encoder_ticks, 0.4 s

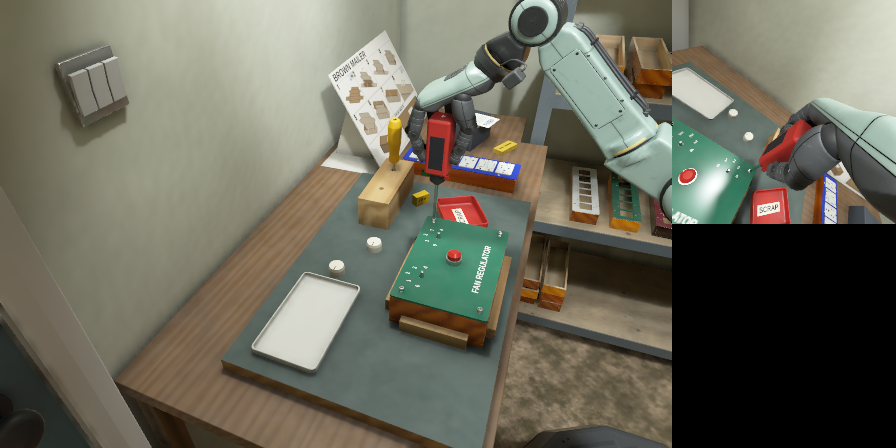R joints -48 11 122 7 -97 -9, 387 407 243, 0 0 -100, 50 86 0, 34, tips 24 27 149, 30 81 150, 9 80 149, -14 52 67. Torso joints 742. Base. Camera -342 648 649, 80 -5 -60, -10 -99 -6
1500,2177,3435,2126,947,1951,34,24,27,149,30,81,150,9,80,149,-14,52,67,742,0,0,2048

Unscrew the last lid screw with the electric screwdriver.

1500,2188,3445,2125,927,1953,19,27,84,122,27,52,139,7,53,136,-14,52,67,742,0,0,2048
